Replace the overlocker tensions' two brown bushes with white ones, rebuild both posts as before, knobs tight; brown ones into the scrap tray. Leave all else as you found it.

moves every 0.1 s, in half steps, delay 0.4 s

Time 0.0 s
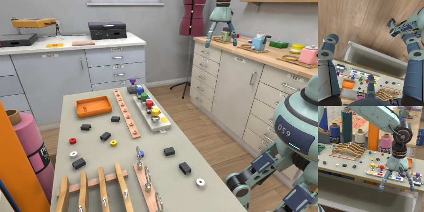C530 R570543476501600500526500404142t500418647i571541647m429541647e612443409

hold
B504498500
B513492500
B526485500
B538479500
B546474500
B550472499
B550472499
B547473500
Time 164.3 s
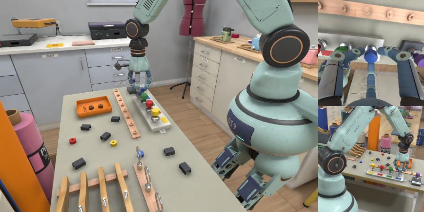C530 R480587439500600500493500600034t500475647i522512646m479512647e535461415

R500500500500392500500
R500500500500394500500
R500500500500394500500
R500500500502394501500
R500500500502394501500
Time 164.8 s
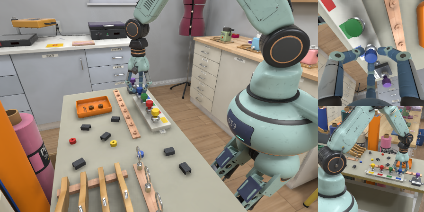C530 R480587439500600501417499555034t500475647i522512646m479512647e535461415

R500500500501394498500
R500500500501394498500
R500500500500392500500
R500498500500394500500
R500498500502394501500t500505500i496498500m504498500
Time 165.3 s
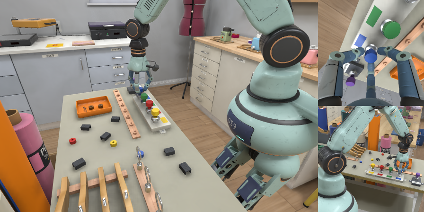C530 R480587439499600500413500450034t500475647i522512646m479512647e535461415

R500500500502392501500
R500500500500400500500t500505500i496498500m504497500
R500500500500436500500i496498500m504497500
R500500500500480500500t500500499i496498500m504497500
R500500500500538500500t500501500i500499500m501500500
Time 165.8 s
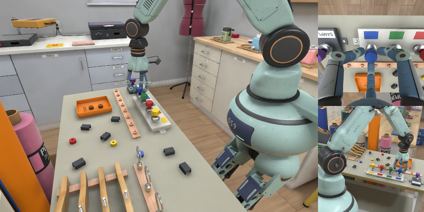C530 R480586439500600501496501400030t500478647i520511646m480512647e535461415

R500502500500584500500t500507498i494496497m508497496
R500502500500602500500t500513495i486493493m515492492
R500500500500608500500t500516492i481491489m519488488
R500500500498610499500m518488489
R501500498498608499500
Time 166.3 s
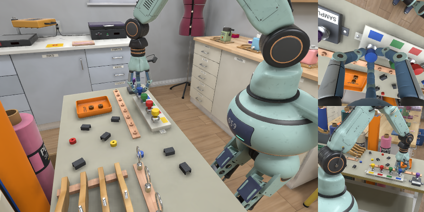C530 R480586439500600500513500401025t500479647i518509647m483510647e535461415

R501498498500606500500
R500498500500606500500t500514493m518490490
R498500499500608500500
R498500499500608500500
R498498499499606502500
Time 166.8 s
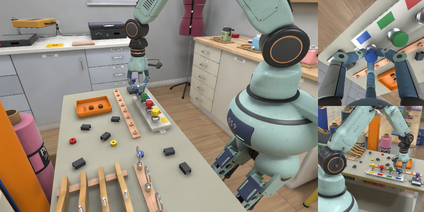C530 R480587439500600500423500436021t500482646i516509646m484508646e535461415

R498498499499608502500
R498500499500608500500
R498500499500606500500
R498498499499606502500
R498498499499608502500
